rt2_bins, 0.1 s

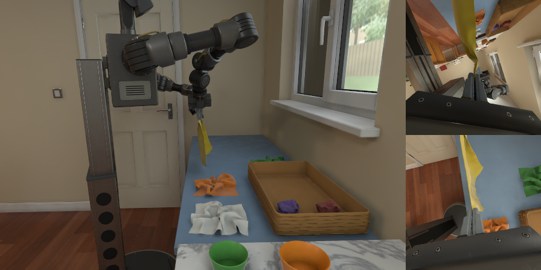R 365 -4 1110, 12 42 -90, 96 -29 0, 1. L 442 248 1100, -28 -94 -21, 76 -35 54, 2. Base. Camera -39 -1182 1299, 33 92 -22, 94 -34 -2

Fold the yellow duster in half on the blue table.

0 134 126 128 128 128 128 255 134 126 128 130 126 130 255 128 128 128
